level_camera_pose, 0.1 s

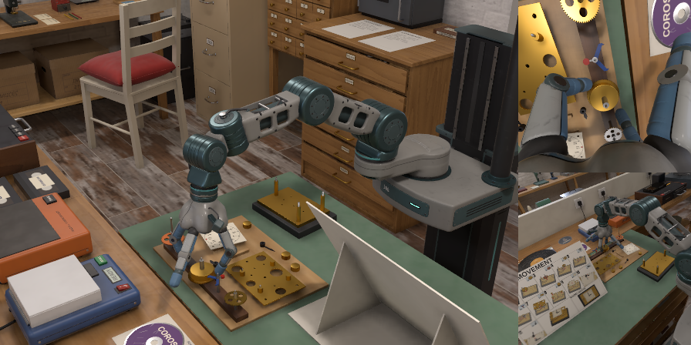R -135 851 1167, -6 99 -15, -92 0 38, 64, tips 0 -41 158, 124 0 138, 0 41 157, -124 0 138. Base. Camera 1725, 0 47 88, 100 1 0
R466713542494599485408500538064t500500500i500500500m500500500r500500500 B500500500

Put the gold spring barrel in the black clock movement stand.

R466715542494599485408500538063
